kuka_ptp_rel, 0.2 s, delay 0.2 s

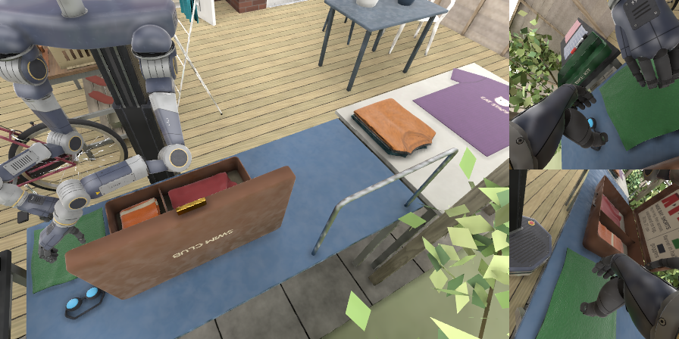R joints 14 11 4 94 36 -110 -107, 392 -203 898, 15 -3 -99, -12 99 -5, 66, tips 15 6 124, 21 87 126, 4 87 125, -13 88 121, -27 86 110. L joints 4 48 -62 71 43 -60 -16, 525 -97 951, 12 6 -99, -41 91 0, 65, tips 15 -6 124, 21 -87 125, 4 -87 125, -13 -88 122, -27 -87 109. Torso joints 694. Base. Camera 897 463 1806, -61 5 -79, 5 100 2

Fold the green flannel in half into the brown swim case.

R: PTP_REL {A1 0.74, A2 1.00, A3 -0.33, A4 -3.44, A5 -0.58, A6 -0.61, A7 -4.52}
L: PTP_REL {A1 -4.12, A2 0.54, A3 0.53, A4 -6.53, A5 0.98, A6 3.91, A7 -1.82}
L: GRIP(65.7)
